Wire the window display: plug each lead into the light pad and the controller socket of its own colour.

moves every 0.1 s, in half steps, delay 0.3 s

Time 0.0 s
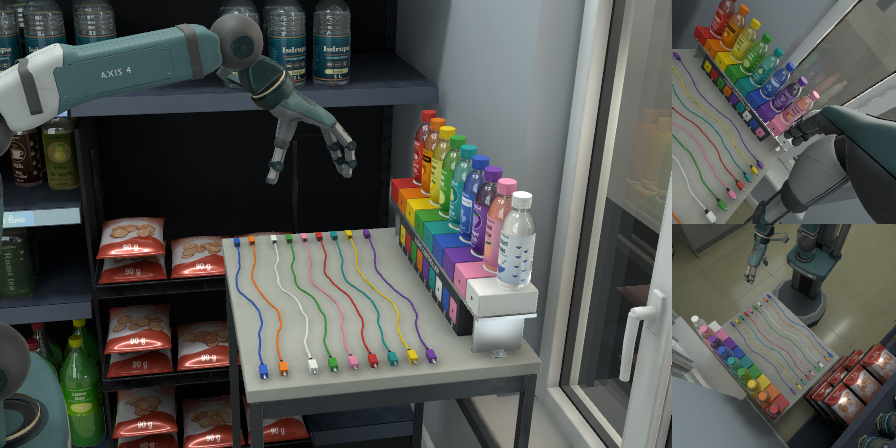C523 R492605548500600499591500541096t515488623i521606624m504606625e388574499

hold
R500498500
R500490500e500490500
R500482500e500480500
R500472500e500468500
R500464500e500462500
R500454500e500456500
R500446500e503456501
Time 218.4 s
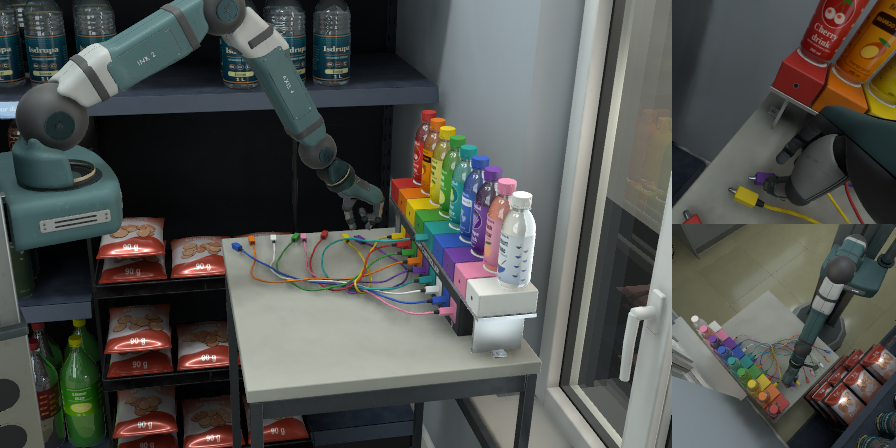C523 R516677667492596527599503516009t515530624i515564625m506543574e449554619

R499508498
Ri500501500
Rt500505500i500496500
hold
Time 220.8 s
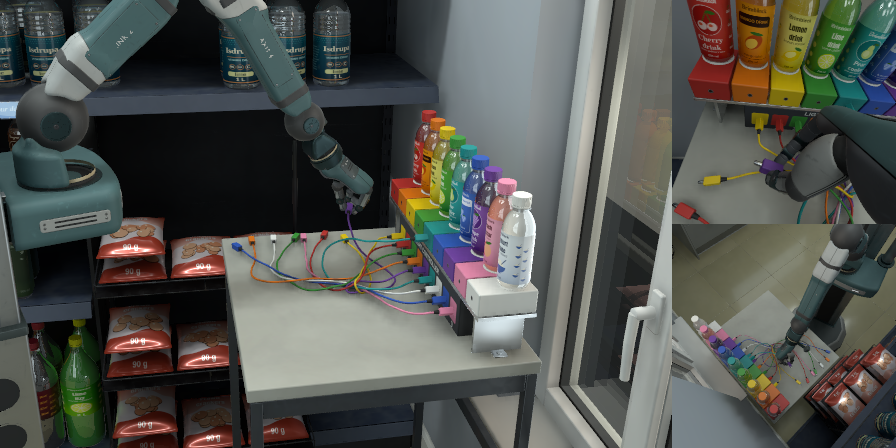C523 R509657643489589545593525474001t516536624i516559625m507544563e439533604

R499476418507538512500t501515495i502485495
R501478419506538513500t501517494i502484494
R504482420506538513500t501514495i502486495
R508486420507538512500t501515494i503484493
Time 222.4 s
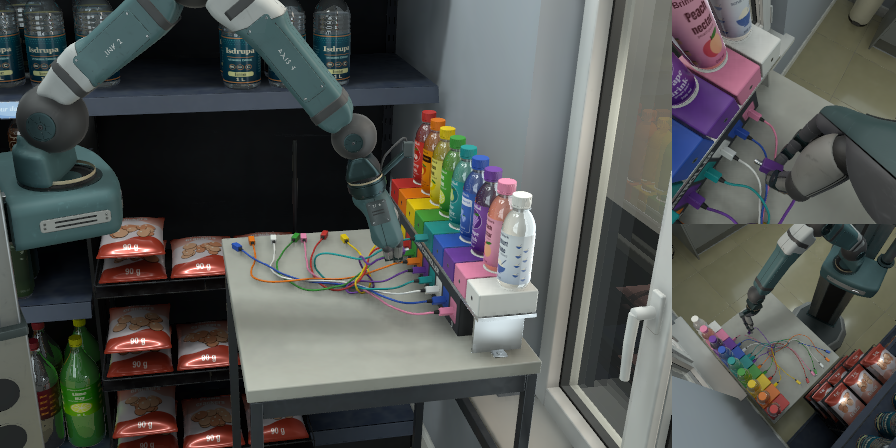C523 R530655584520578559520556420001t516536624i516559625m507545563e447537578

R542514506499498498500
R525508507i502483493
hold
R500498500t500511496i502489496
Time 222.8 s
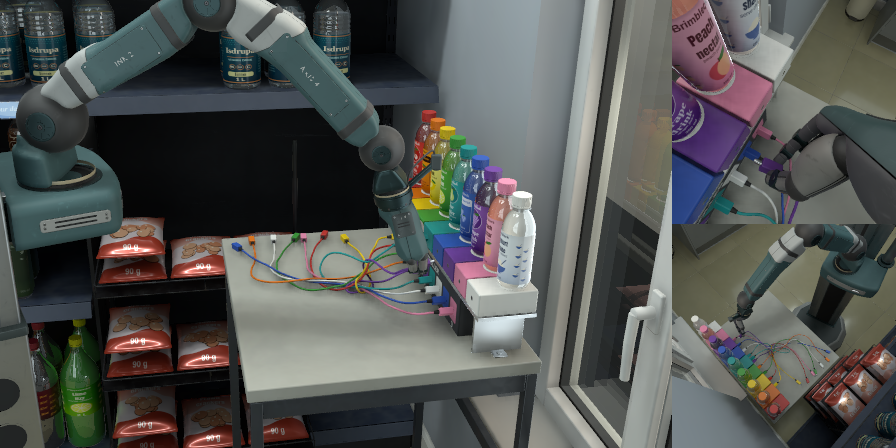C523 R541659582521578559516557419001t516536624i517559625m507545563e454546577

Rt499506498i501493498
hold
hold
R502500499500502504500
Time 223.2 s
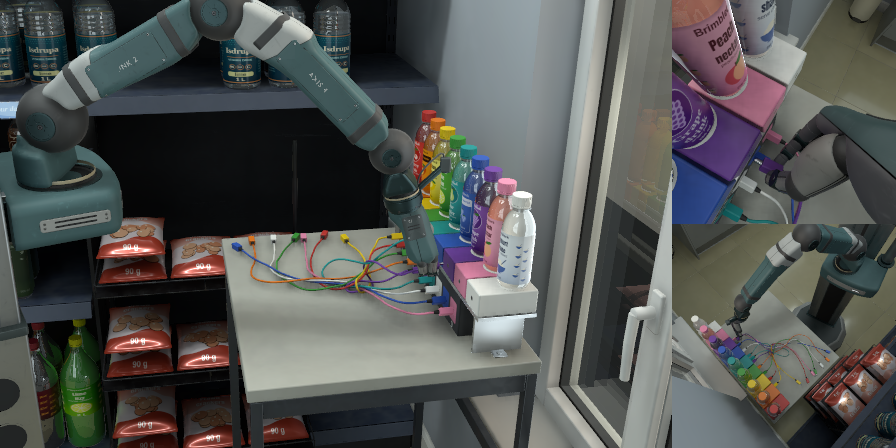C523 R544660583521578559517557420001t516536624i516558625m507545563e456548577

R504500500501504513500
R509502500502506519500
R509502500503506521500
R509500500501504517500
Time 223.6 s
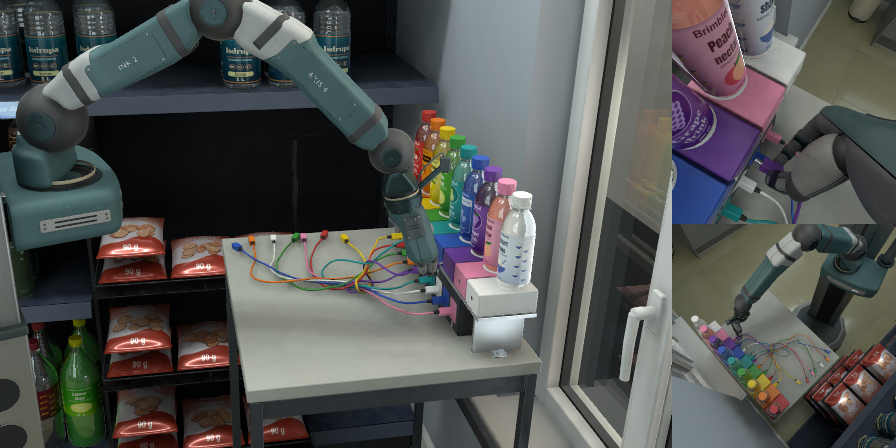C523 R544660582520578559516557420002t516535624i516559625m507545563e456548577

R510500502t500509498i502490497
R510500502t500507498i501492497
R510500502
R509500500
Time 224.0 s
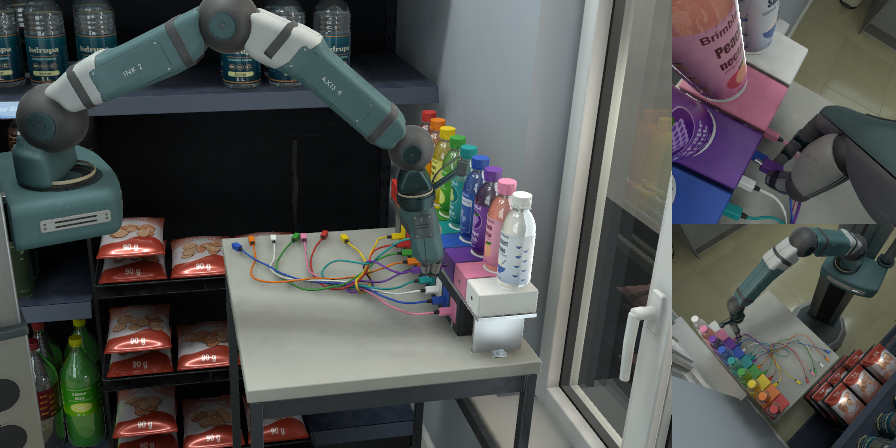C523 R546660583512579560506560420002t516535624i516559625m507545563e459554577

Rt501508497
Rt502510497i502490497
Rt503512496i502488496
Rt503514495i502486495
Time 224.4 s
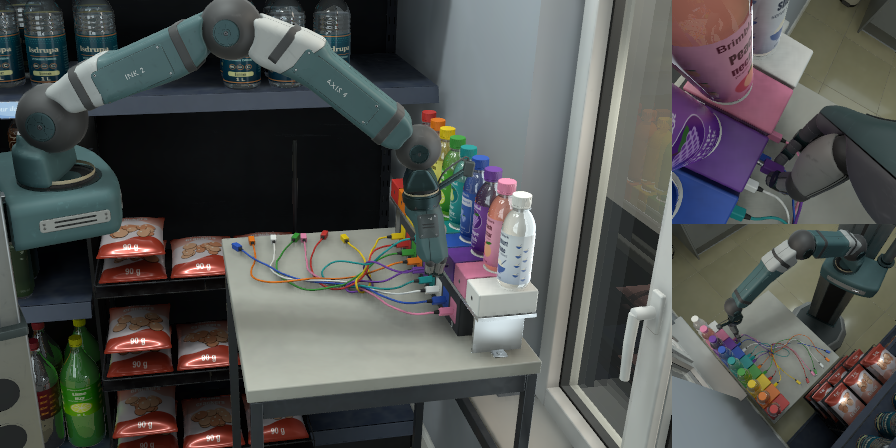C523 R547660583511579560505560420001t514535624i516559625m507545563e460556578

R503498501501500502500t504522491i504478490m500500501
R505498502501500508500t506529486i506471485
R505498502501502508500t506529486
R508498503501502502500i506471485
